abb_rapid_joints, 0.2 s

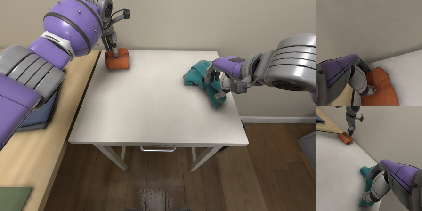R joints 97 67 -73 135 44 -67 58, 472 -171 881, 9 2 -100, 96 26 9, 43, tips 15 18 124, 21 76 126, 4 75 125, -13 76 121. L joints 101 14 -48 43 32 -76 41, 725 190 824, -16 -6 -99, -92 -36 17, 39, tips 15 -19 124, 21 -73 125, 4 -73 125, -13 -72 122. Torso joints 349. Base. Head 0 56. Camera 180 0 1216, 56 0 -83, 0 -100 0
T_ROB_R: MoveAbsJ [97.0,67.2,-72.7,135.3,44.4,-67.2,57.6], vmax, fine, tool0;
T_ROB_R: g_MoveTo 42.8;
T_ROB_R: Set_thumb [14.8,17.8,124.3];
T_ROB_R: Set_index [21.2,75.6,125.5];
T_ROB_R: Set_middle [4.2,75.5,125.2];
T_ROB_R: Set_ring [-12.6,75.6,121.4];
T_ROB_L: MoveAbsJ [100.6,14.2,-48.2,43.0,31.8,-75.9,41.1], vmax, fine, tool0;
T_ROB_L: g_MoveTo 38.7;
T_ROB_L: Set_thumb [14.7,-19.3,124.4];
T_ROB_L: Set_index [21.1,-73.1,125.2];
T_ROB_L: Set_middle [4.0,-72.8,125.1];
T_ROB_L: Set_ring [-12.6,-71.7,121.5];
Set_torso [348.9];
Set_base [0.0,0.0,0.0];
Set_head [0.0,56.1];

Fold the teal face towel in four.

T_ROB_R: g_MoveTo 43.3;
T_ROB_R: Set_thumb [14.5,17.0,124.0];
T_ROB_R: Set_middle [3.8,76.1,125.4];
T_ROB_R: Set_ring [-12.3,75.5,121.1];
T_ROB_L: g_MoveTo 36.3;
T_ROB_L: Set_thumb [14.7,-21.1,124.4];
T_ROB_L: Set_index [21.1,-72.5,125.5];
T_ROB_L: Set_middle [4.1,-72.1,125.3];
T_ROB_L: Set_ring [-12.6,-73.0,121.5];
Set_head [-0.1,56.2];
